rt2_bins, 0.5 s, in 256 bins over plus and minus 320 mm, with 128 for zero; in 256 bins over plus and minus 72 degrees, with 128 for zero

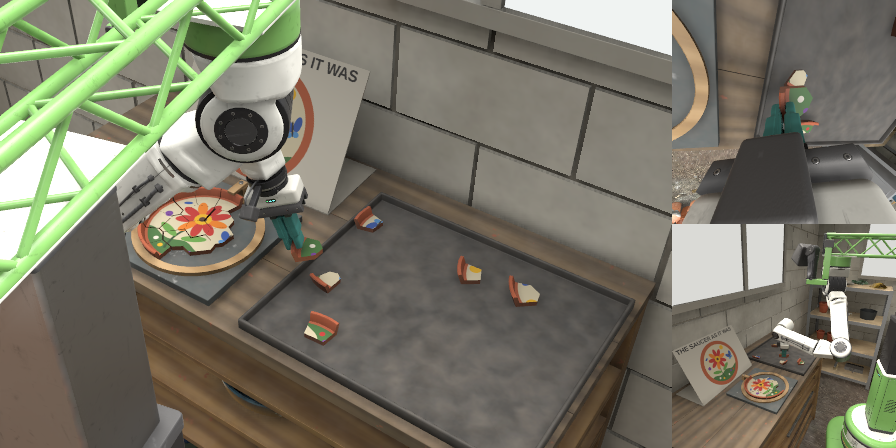R 583 55 959, 7 -29 -95, 20 -93 30, 8. Base. Camera -504 -438 1970, 72 27 -63, 36 -93 1

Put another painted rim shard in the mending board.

0 114 178 126 127 128 203 255 128 128 128
